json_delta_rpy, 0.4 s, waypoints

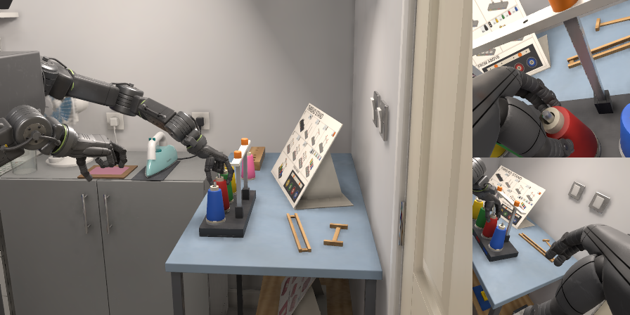R 410 -189 1141, 6 47 -88, 79 52 32, 57, tips 13 5 105, 20 74 105, 6 74 106, -8 34 56, -18 33 50. L 579 259 974, 11 -18 -98, -87 -49 -1, 34, tips 12 -15 104, 20 -60 105, 5 -61 105, -8 -35 47, -18 -35 43. Base. Camera 845 -1246 1449, -14 96 -25, 99 13 -3

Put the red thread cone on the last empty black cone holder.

{"right": {"position": {"x": -0.1, "y": -0.2, "z": 0.0}, "thumb": {"thumb_x": 0.1, "thumb_y": -0.5, "thumb_z": 0.0}, "index": {"index_x": 0.0, "index_y": -0.4, "index_z": 0.0}, "middle": {"middle_x": 0.0, "middle_y": -0.4, "middle_z": 0.0}, "little": {"little_x": 0.2, "little_y": 0.0, "little_z": -0.5}}, "left": {"position": {"x": 0.0, "y": -0.4, "z": -2.2}, "rotation": {"roll": 0.0, "pitch": -0.1, "yaw": 0.0}, "grip": 0.47, "thumb": {"thumb_x": -0.1, "thumb_y": 2.3, "thumb_z": 0.2}, "index": {"index_x": 0.1, "index_y": -2.5, "index_z": 0.5}, "middle": {"middle_x": 0.0, "middle_y": -2.5, "middle_z": 0.4}, "ring": {"ring_x": -0.3, "ring_y": 0.6, "ring_z": 0.0}, "little": {"little_x": 0.2, "little_y": 0.0, "little_z": -0.1}}, "base": {"forward": 0.1, "left": 0.2, "turn_left": 0.0}}
